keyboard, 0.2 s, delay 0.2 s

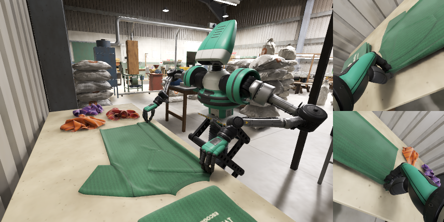R -131 423 1136, -13 99 -7, -87 -15 -47, 0, tips 17 39 124, 22 55 127, 2 49 125, -13 53 123, -29 54 110. L 170 423 593, -12 99 -8, 87 14 48, 1, tips 16 -38 124, 21 -53 126, 4 -54 125, -13 -53 123, -30 -54 110. Base. Camera 1268, 0 29 96, 100 -1 0

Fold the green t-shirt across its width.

R> z53 index 0 3 -1 middle 1 1 -1 ring 1 -1 -1 little 0 4 0 L> z52 index 0 -2 -1 middle 0 -1 0 ring 1 -1 0 little 0 -1 0
